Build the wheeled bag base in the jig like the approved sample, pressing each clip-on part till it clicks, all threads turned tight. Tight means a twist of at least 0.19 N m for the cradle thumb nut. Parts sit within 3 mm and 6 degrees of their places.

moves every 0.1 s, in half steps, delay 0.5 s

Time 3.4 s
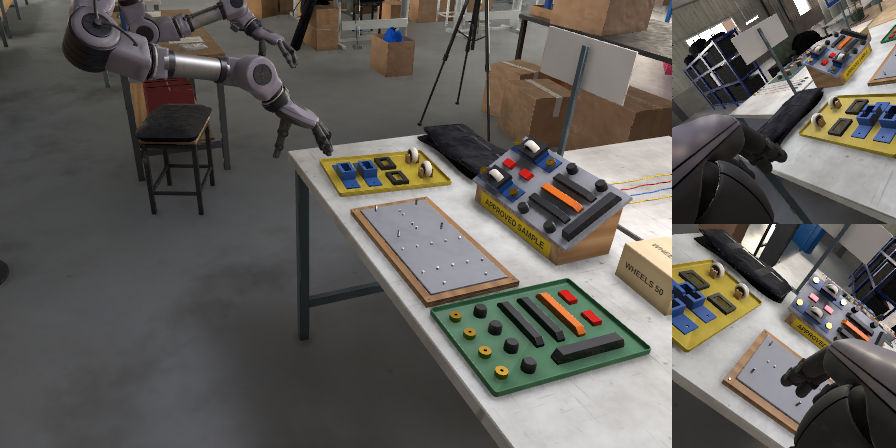C531 R482638560500600500594500535096t515488623i526605624m505606625r484606622l460602603e385568525 L451633736517597485404519518096t515512623i526395624m505394625r484394622l460398603e351602712

L454464524506472505500
L465470519505476504500
L475478513504482502500
L485488506501490502500
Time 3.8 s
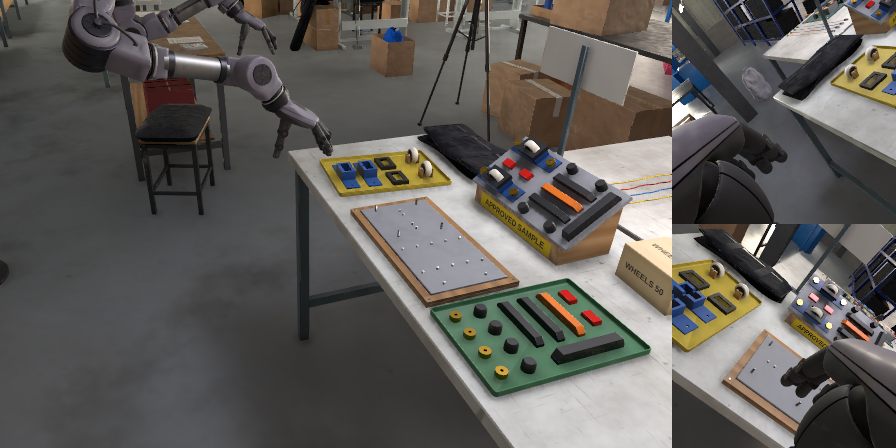C531 R482638560500600500594500535096t515488623i526605624m505606625r484606622l460602603e385568525 L433623746504600495401503489096t515512623i526395624m505394625r484394622l460398603e341603713

L492494503501496502500
hold
hold
hold
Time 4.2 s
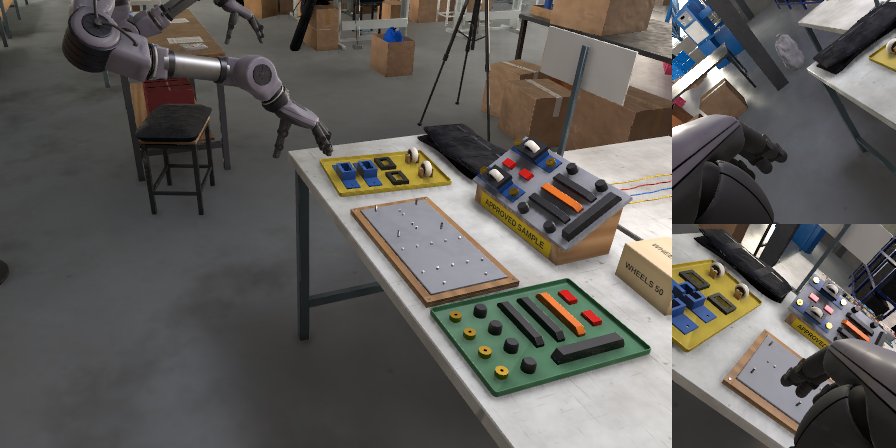C531 R482638560500600500594500535096t515488623i526605624m505606625r484606622l460602603e385568525 L424616751501600499405500468096t515512623i526395624m505394625r484394622l460398603e335603713

hold
hold
Rr501490501l500498501
Rr504458494l505476507
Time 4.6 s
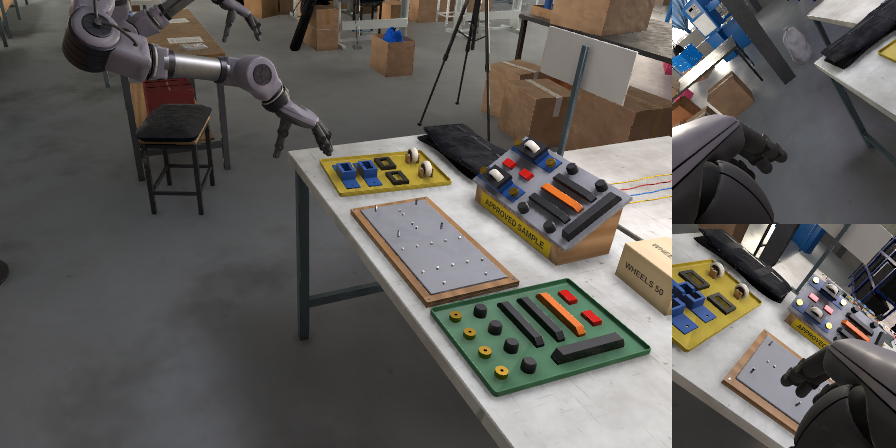C531 R482637560500600500594500535096t515488623i526605624m505606625r484606622l460602603e385568525 L422615752500600500406500465096t515512623i526395624m505394625r484394622l460398603e334603713

Rr505436467l511447495
Rr504447447l512439468
Rr501475456l508459453
Rr500495477l502487464
Rr500499493l499501484
Rr500500494l500501494
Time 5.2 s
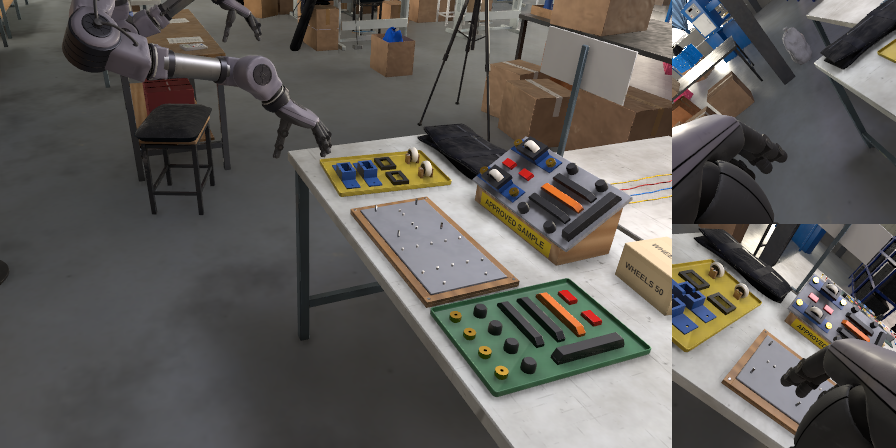C531 R482638560500600500594500535096t515488623i526605624m505606625r486580621l463589608e385568525 L422615752500600500406500465096t515512623i526395624m505394625r484394622l460398603e334603713

R497492514t500503501i500497501m500496500r500501496l500500496
R495480535t500507501i499493501m500493500
R493468561t500510501i499490501m500490500
R488460578t500511501i499489500m500489500
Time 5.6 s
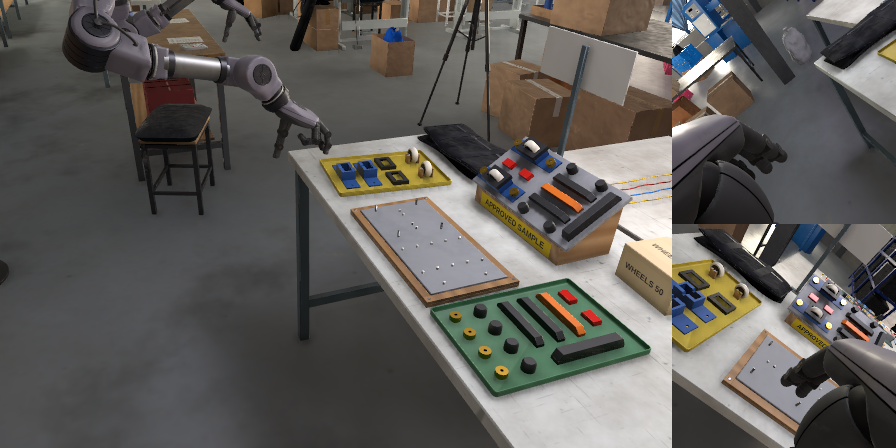C531 R482638560500600500594500535096t515488623i526605624m505606625r489539571l473537565e385568525 L422615752500600500406500465096t515512623i526395624m505394625r484394622l460398603e334603713

R487456587t500511500i499490500m500489500
R488456588t500511500i499490500m500489500
R488456593t500511500i499490500m500489500
R488458593t500511500i499490500m500489500
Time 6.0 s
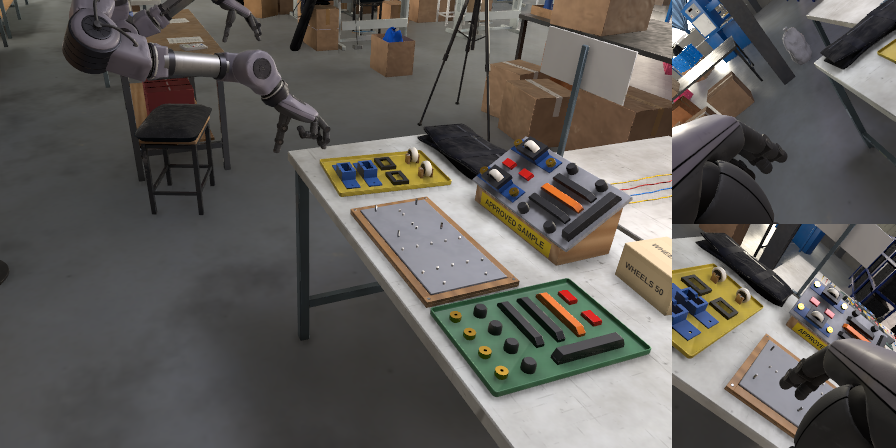C531 R481635565500600500594500535093t515492624i525600626m505601625r489540566l473537560e384569526 L422615752500600500406500465096t515512623i526395624m505394625r484394622l460398603e334603713

R487460594t500511500i499490500m500488500
R487462594t500510500i499490500m500489500
R489468583t500508500i500495500m500495500
R490474567t500502500i500496500m500497500
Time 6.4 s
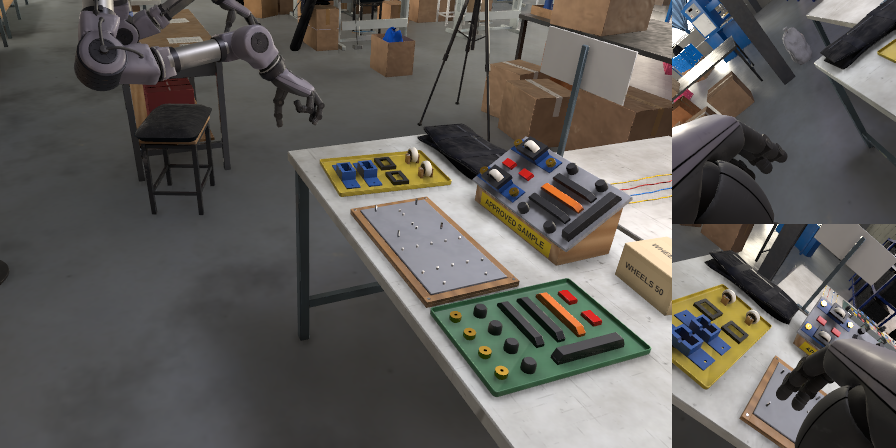C531 R478625584500600500594500534067t515506624i524587626m505588625r489540566l473537560e383581536 L422615752500600500406500465096t515512623i526395624m505394625r484394622l460398603e334603713

R494484541t500499500 L500500500
Rt500506499i500494499m500495499r500500499l500500499
Rt500502500i500499500m500499500r500500499l500501500
Rr500501500
